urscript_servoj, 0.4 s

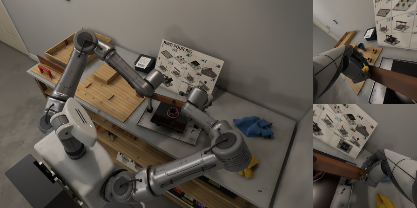R joints 118 67 -117 120 68 -51 87, 666 -197 1041, 0 0 -100, 100 0 0, 17, tips 16 34 133, 26 69 135, 6 66 134, -11 44 70. L joints 123 41 -106 117 100 -91 153, 584 92 1042, 0 0 -100, -45 -89 0, 18, tips 16 -34 133, 25 -68 135, 7 -69 135, -10 -43 69. Torso joints 646. Base. Camera -76 -501 2002, 49 41 -77, 63 -77 0
servoj([2.0573, 1.1607, -2.0335, 2.0960, 1.1848, -0.8963, 1.5165]) # right
rq_move(213) # right
set_thumb([0.016, 0.034, 0.133]) # right
set_index([0.026, 0.069, 0.135]) # right
set_middle([0.006, 0.066, 0.134]) # right
set_ring([-0.011, 0.044, 0.070]) # right
servoj([2.1514, 0.7230, -1.8512, 2.0366, 1.7409, -1.5947, 2.6629]) # left
rq_move(210) # left
set_thumb([0.016, -0.034, 0.133]) # left
set_index([0.025, -0.068, 0.135]) # left
set_middle([0.007, -0.069, 0.135]) # left
set_ring([-0.010, -0.043, 0.069]) # left
set_torso([0.646])
set_base([0.000, 0.000, 0.0000])

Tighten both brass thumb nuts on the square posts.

servoj([2.1200, 0.9164, -2.0352, 1.9752, 1.4653, -1.3670, 2.2323]) # right
rq_move(255) # right
set_thumb([0.017, 0.053, 0.127]) # right
set_index([0.024, 0.056, 0.131]) # right
set_middle([0.006, 0.059, 0.131]) # right
set_ring([-0.011, 0.043, 0.066]) # right
servoj([2.0810, 0.9711, -1.8658, 2.2892, 1.2433, -1.2633, 2.0492]) # left
rq_move(249) # left
set_thumb([0.017, -0.052, 0.127]) # left
set_index([0.023, -0.058, 0.132]) # left
set_middle([0.007, -0.059, 0.131]) # left
set_ring([-0.010, -0.043, 0.064]) # left
